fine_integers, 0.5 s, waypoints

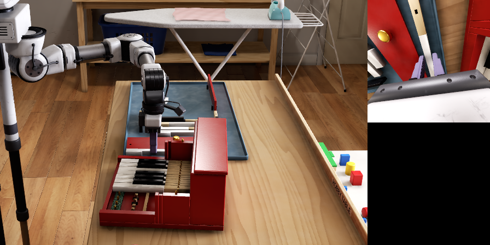R 646 -198 32, 0 0 -100, -4 -100 0, 20. Base. Camera 654 -1842 843, 5 91 -40, 100 -5 1
64648,-19840,3183,-31395,701,66,1998,0,0,0

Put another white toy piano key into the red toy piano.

64657,-19853,2898,-31392,830,59,898,26,34,2
